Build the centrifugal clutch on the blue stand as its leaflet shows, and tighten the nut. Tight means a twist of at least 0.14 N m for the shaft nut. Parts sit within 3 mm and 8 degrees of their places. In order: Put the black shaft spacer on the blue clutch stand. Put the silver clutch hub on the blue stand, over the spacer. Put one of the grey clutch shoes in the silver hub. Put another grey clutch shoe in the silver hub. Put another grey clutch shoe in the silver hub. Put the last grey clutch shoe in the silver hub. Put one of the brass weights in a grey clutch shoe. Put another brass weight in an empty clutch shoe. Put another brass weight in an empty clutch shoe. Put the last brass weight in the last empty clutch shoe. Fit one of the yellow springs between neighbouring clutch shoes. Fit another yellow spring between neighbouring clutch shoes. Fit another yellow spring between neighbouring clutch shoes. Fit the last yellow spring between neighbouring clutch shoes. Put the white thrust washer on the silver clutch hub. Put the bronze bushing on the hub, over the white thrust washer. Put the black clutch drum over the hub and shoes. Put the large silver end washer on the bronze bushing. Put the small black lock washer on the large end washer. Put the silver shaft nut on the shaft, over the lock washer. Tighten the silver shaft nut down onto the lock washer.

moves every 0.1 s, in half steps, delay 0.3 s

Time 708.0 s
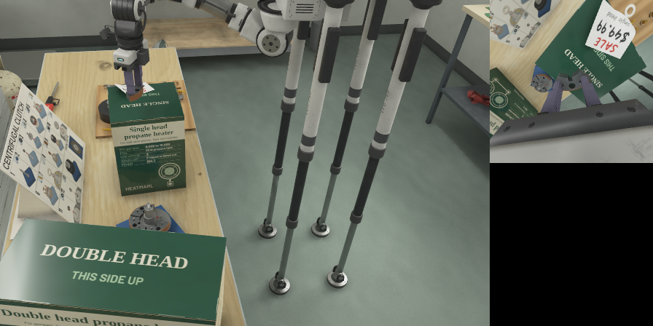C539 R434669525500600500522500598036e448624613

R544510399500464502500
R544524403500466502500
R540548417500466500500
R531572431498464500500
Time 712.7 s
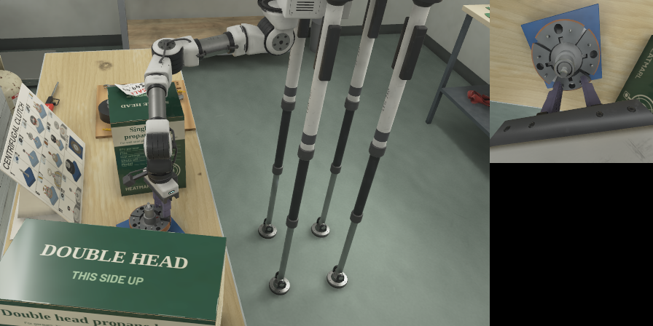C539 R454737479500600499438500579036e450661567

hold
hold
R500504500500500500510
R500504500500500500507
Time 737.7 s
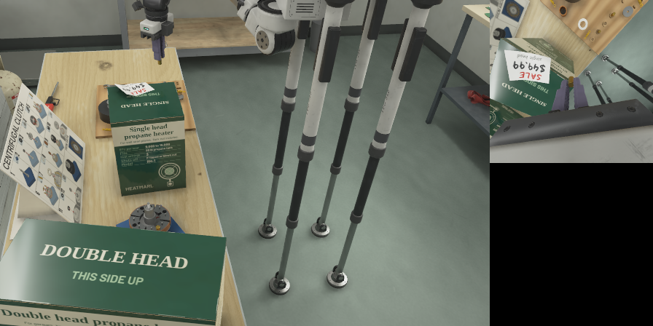C539 R443669573500600500545500589010e467621656

R516502390500512500500e446512401
R514502390500510500500e460498399
R514500390498510500500e474486397
R516498390498512500500e474504395
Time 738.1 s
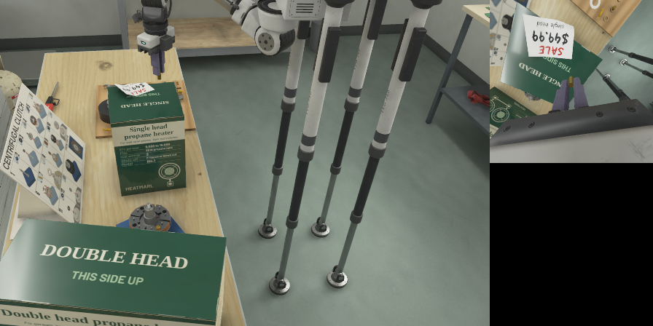C539 R446669549501600500553500585010e455622635

R516500392498512500500e474520391
R514504392500512500500e484514392
R514504392500512500500e496502392
R516508392500510502500e504502394
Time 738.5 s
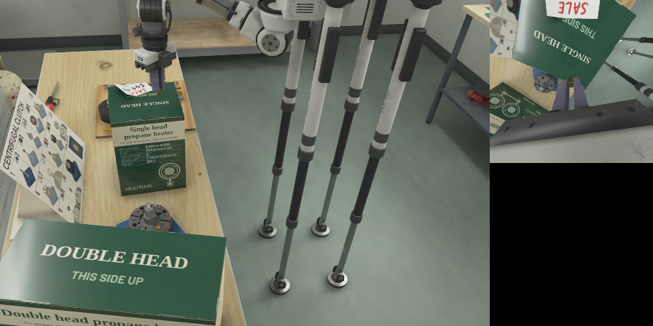C539 R449669525501600500560500580010e449622612

R514520396498510502500
R512548408498512500500
R510574424498512500500
R507590440498512502500
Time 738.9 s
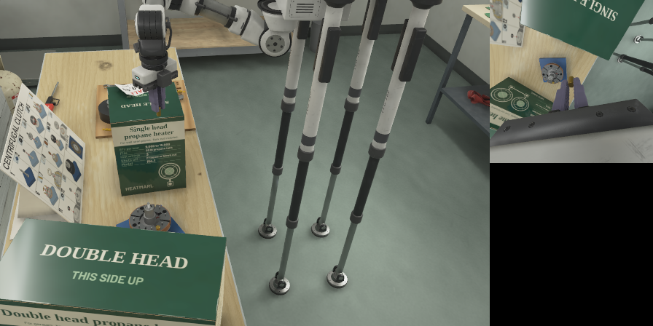C539 R452671502501600500566499575010e449624589

R505598452500512502500
R505602460500512500500
R505606464498512500500e501544466
R502608476498510500500e501540474
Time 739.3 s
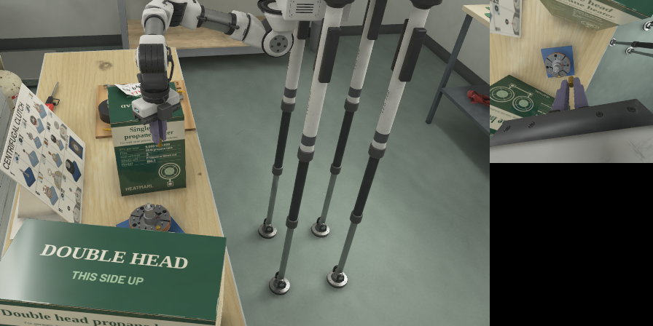C539 R454686487501600500573500568010e450632575

R500606488500510500500e498544484
R500598496e496548490
R500588498e496548494
R500574500e498538494
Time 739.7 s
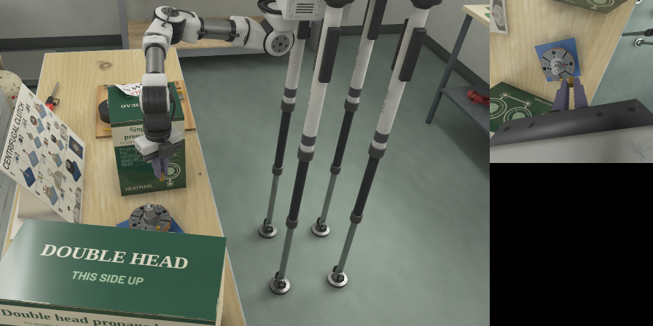C539 R455709480501600500579499562010e450641569

R500556500e500528494
R500538500
R500522500
R500510500
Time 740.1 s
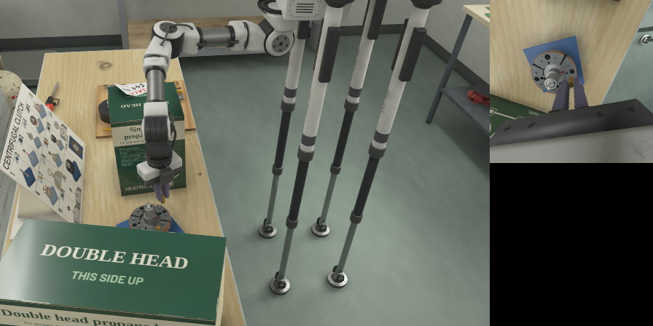C539 R455727480501600500580499561010e450650567

hold
hold
hold
hold
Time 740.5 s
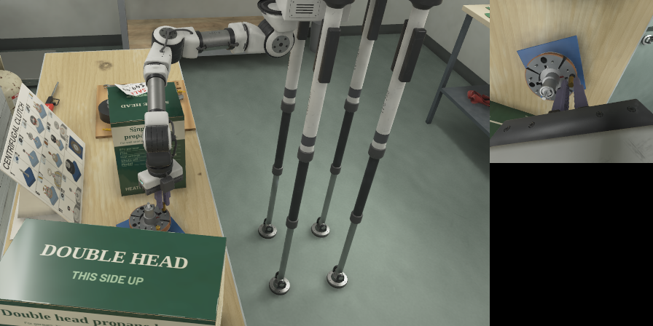C539 R455731480501600499580499561010e450652567

R500502502
R502506504
R502508504
R502510502
R500512500
R500512500
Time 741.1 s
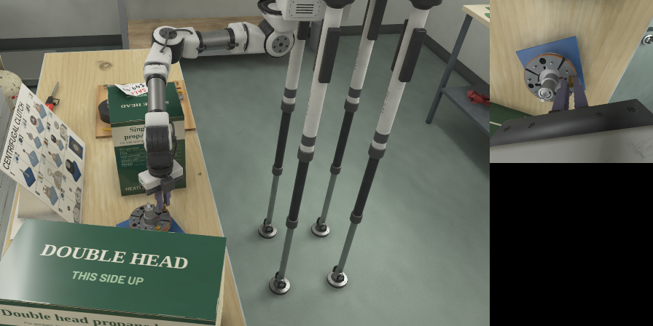C539 R455732480501600499580499561010e449652567

R500512500
R500512500
R500512500
R500512500
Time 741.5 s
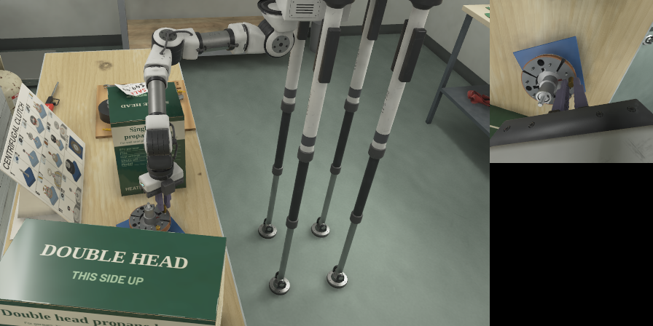C539 R455735480501600499580499561010e449653567

R500512500
R500508500
R500504500
hold
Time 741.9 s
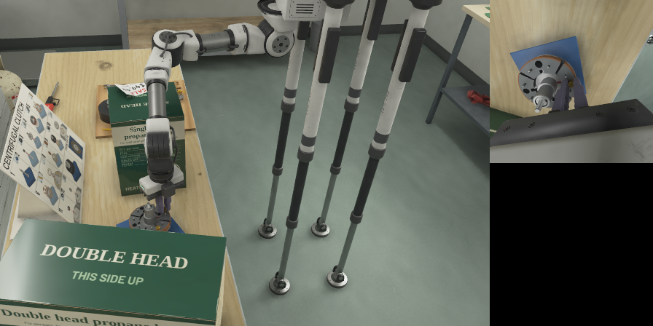C539 R455737480501600499580499561010e450655567

hold
R500502500500502500510
R500502500500502500508
hold
hold
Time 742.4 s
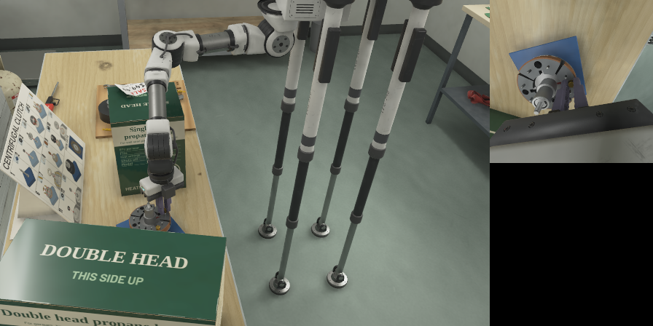C539 R455738480501600499580499560010e450655567

hold
hold
hold
hold
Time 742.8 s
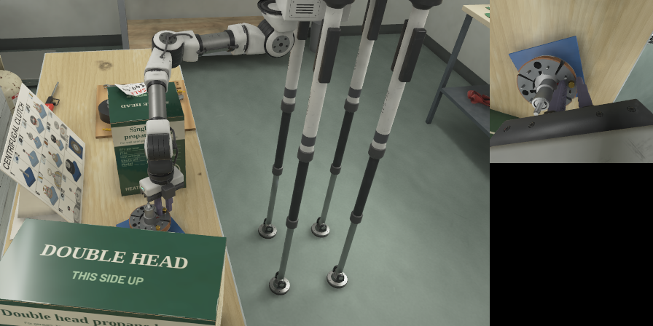C539 R455738480501600499580499560018e450655567

hold
R500488500
R500474500
R500452500
R500432500
R500410500500498500500
R500396502500496500500
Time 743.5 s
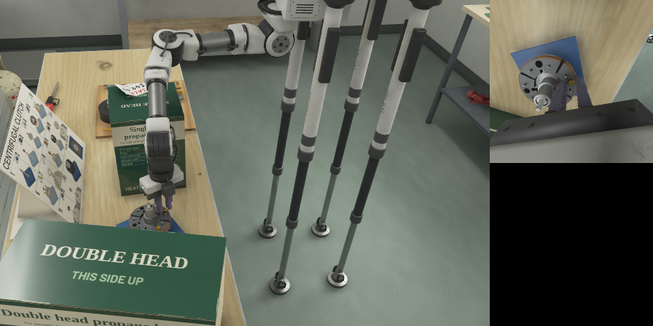C539 R455734480501600499580499560018e449652567

R498388508500494500500
R498388516500492500500
R497390526500490500500
R495394538500490500500
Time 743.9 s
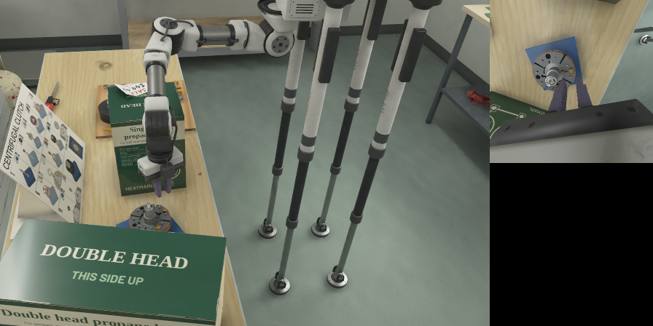C539 R455714481501600499579500561018e450641570

R493396546500490500500
R491402552500492498500
R491418568500492498500e495466564
R488438586502490500500
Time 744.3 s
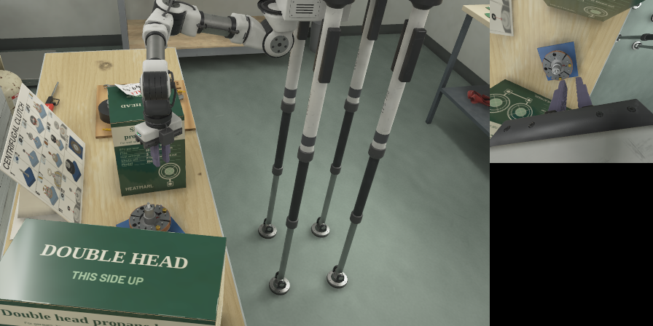C539 R455691487500600499574501567018e450628579

R484464600502490500500
R484486608500492500500
R484498612500492500500
R484500614502490500500
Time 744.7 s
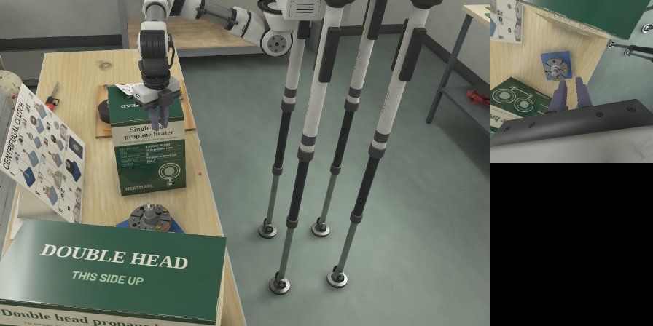C539 R452675503500600499570501572018e449622596

R484500614502490498500e512512610
R484502614500490498500e518518610
R484502614500490500500e524520609
R484500614502492500500
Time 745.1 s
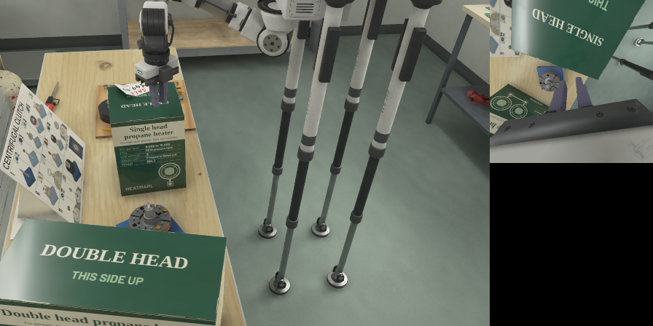C539 R449674527500600499564501576018e450622620

R484500614502492500500
R484502614500490500500
R484502614500490498500
R484502614502492498500e554532589
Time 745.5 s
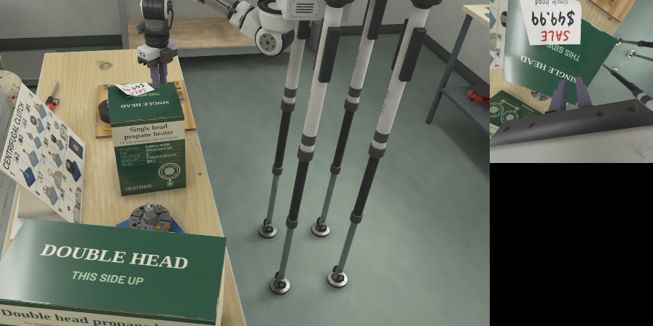C539 R446674551500600499559501581018e457626644

R486502614502492500500e558534583
R486504612502490500500e572512579
R486514610502490500500e581496572
R490530606502492500500
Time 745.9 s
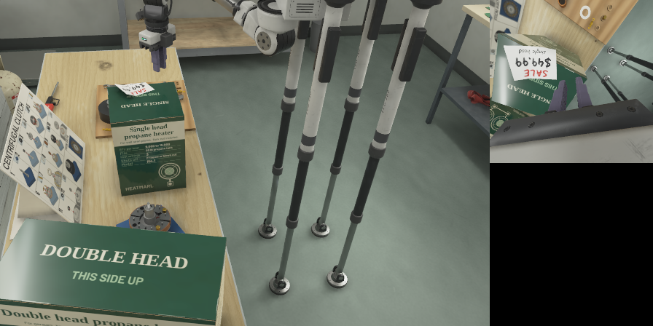C539 R443674576501600499553501585018e469632664

R492556592500492500500
R492578578500490500500
R495592566502490500500
R497596562502492500500
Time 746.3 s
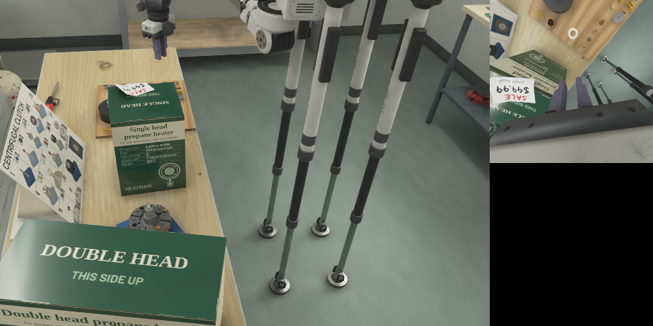C539 R440679599500600499547501588018e485637678

R497596560500492500500
R497596560500490500500
R497596558502490502500
R497596558502492502500
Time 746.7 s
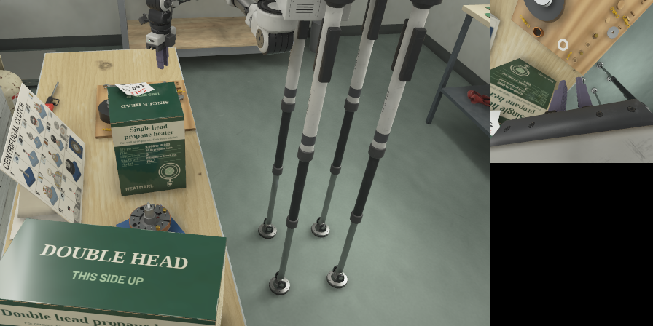C539 R439698613501600499541501591018e495649685

R499596560500492500500e542554513
R499594560500490500500e542554511
R497588554500492500500
R497580548502492500500
